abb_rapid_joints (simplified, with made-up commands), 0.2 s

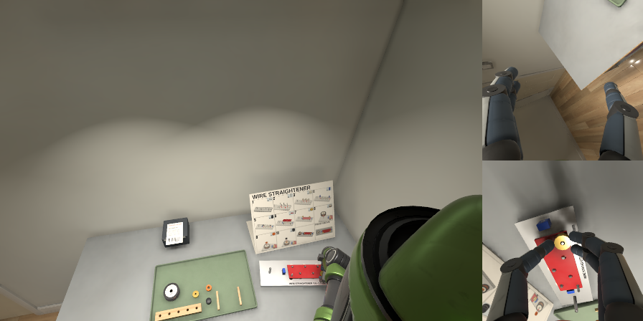R joints 60 -3 82 18 -43 151, 304 -568 862, 0 0 -100, -75 66 0, 23, tips 0 -21 145, 12 18 146, -12 20 146. L joints 10 -25 138 0 -105 0, 401 277 1104, 73 12 -67, -66 -12 -74, 126, tips 0 75 145, 12 -74 147, -12 -74 147. Torso joints 821. Base. Camera 105 -44 1838, 67 -39 -63, -51 -86 0
T_ROB_R: MoveAbsJ [60.4,-3.2,82.5,18.3,-42.6,151.3], v10, fine, tool0;
T_ROB_R: g_MoveTo 23.0;
T_ROB_R: Set_thumb [0.0,-21.3,145.3];
T_ROB_R: Set_index [11.5,17.9,146.3];
T_ROB_R: Set_middle [-11.5,19.7,146.3];
T_ROB_L: MoveAbsJ [10.3,-24.7,137.8,0.2,-105.2,-0.4], v10, fine, tool0;
T_ROB_L: g_MoveTo 126.1;
T_ROB_L: Set_thumb [0.0,75.2,145.4];
T_ROB_L: Set_index [11.5,-74.1,146.5];
T_ROB_L: Set_middle [-11.5,-74.1,146.5];
Set_torso [821.4];
Set_base [0.0,0.0,0.0];

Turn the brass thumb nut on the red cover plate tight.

T_ROB_R: MoveAbsJ [64.8,-0.2,79.2,36.2,-57.0,115.2], v400, fine, tool0;
T_ROB_R: g_MoveTo 24.0;
T_ROB_R: Set_thumb [0.0,-20.7,145.0];
T_ROB_R: Set_index [11.5,18.5,146.2];
T_ROB_R: Set_middle [-11.5,20.4,146.3];
Set_base [0.0,-0.2,0.0];
